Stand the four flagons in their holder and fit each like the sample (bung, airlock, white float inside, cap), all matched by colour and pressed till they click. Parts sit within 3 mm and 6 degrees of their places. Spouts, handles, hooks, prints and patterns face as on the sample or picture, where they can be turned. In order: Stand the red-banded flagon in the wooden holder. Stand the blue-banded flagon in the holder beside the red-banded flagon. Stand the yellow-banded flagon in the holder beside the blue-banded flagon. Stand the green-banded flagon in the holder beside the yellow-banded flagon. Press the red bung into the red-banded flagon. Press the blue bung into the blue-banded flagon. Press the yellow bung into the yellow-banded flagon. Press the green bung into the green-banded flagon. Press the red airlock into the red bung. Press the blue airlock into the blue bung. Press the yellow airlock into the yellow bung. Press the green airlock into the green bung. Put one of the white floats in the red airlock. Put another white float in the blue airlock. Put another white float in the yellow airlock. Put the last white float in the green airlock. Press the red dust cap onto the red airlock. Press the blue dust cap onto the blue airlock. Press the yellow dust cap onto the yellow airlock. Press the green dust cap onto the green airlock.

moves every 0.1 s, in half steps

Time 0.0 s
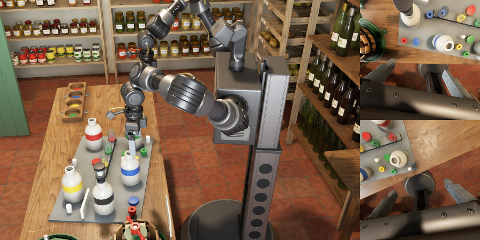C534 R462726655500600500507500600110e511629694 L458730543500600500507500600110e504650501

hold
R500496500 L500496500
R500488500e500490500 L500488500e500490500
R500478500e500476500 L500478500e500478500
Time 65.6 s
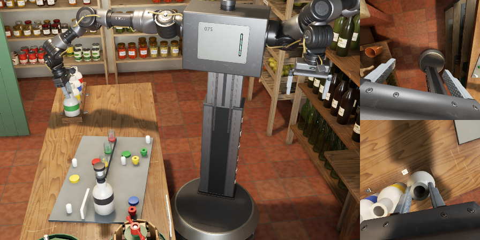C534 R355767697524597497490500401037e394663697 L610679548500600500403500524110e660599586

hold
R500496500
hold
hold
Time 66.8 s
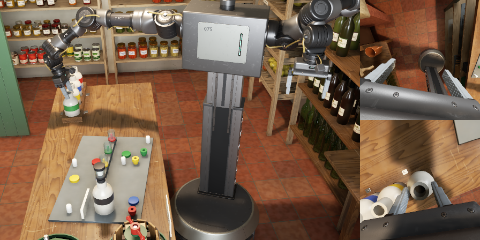C534 R355767697525597498490500400052e394663697 L610678548500600500403500524110e659599586

hold
hold
R501490502
R501470502
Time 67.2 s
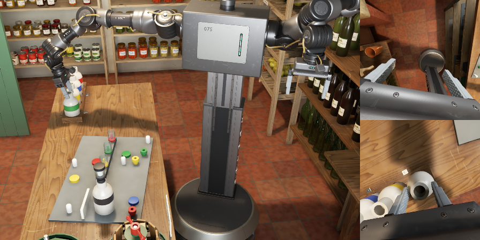C534 R355765697525597498490500400052e394662697 L610678548500600500403500524110e660599586

R509452489500504500500
R521444468500506500500
R536450442500510500500
R548466418499514498497
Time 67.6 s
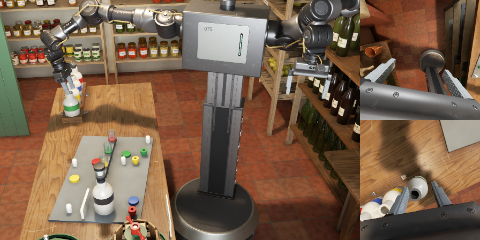C534 R360755689524597496485500401052e396657704 L610678549500600500403500524110e659599586

R554484403499520498500
R556498397499524498500
R557504396499526498500
R557504396499526496500
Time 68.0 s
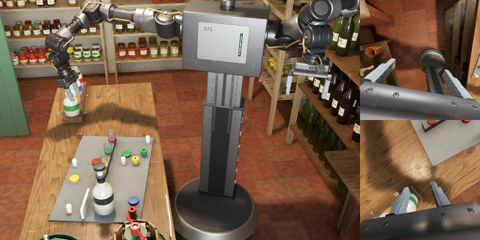C534 R372755668524597492468500405049e397656707 L610678548500600500403500524110e659599586

R558504398499528496500
R558504398499530498500
R558504398499532498500
R557504396497534499500
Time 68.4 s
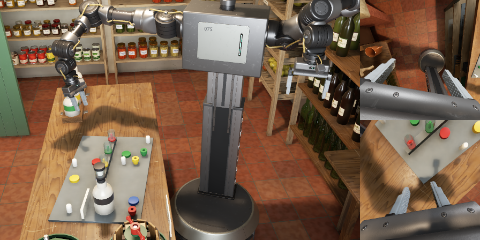C534 R384756646523596487449500414049e395658703 L610678548500600500403500524110e659599586

R556506397497536499500
R556506398497536499500
R556504398499536498500
R556504398499538498500
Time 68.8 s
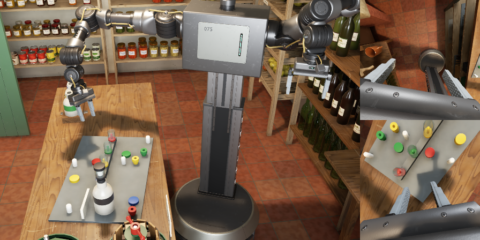C534 R395757626520596481429500430049e393661694 L610678549500600500403500524110e659599586

R556504397497538499500
R556504397497538499500
R554504397497538499500
R556504397497538499500e494512414
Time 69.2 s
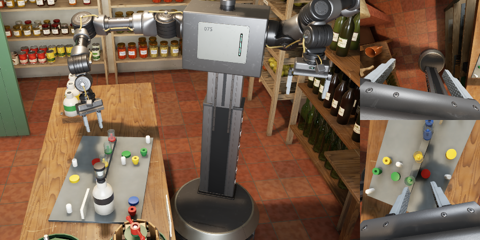C534 R405758607515596475414500448049e391665679 L610678548500600500403500524110e659599586

R554504399497538499500e500512406
R556504397497538499500e504512400
R555506401497538499500e511516400
R554504399498538501500e517516394
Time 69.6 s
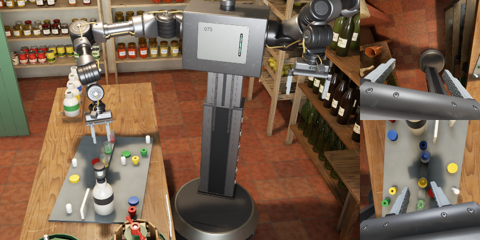C534 R418759583507595470403500476049e391668659 L610678548500600500403500524110e659599586

R555504401498536501500e525516392
R556504398498534501500e532516389
R554504399498534501500e540514389
R554504399498532501500
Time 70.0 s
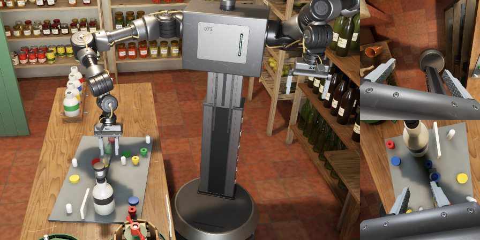C534 R427760565501595468400500498049e398671636 L610678548500600500403500524110e659599586

R554504399498532501500
R556504398498530501500
R555504401498528501500
R557504400498526501500
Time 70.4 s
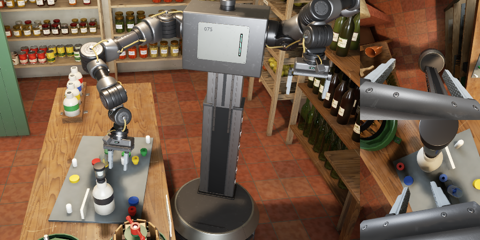C534 R440761542493595468402500521049e411674614 L610678548500600500403500524110e659599586

R554508403498524501500e585508410
R554514405498522501500
R544534421498516501500
R531560446498510501500
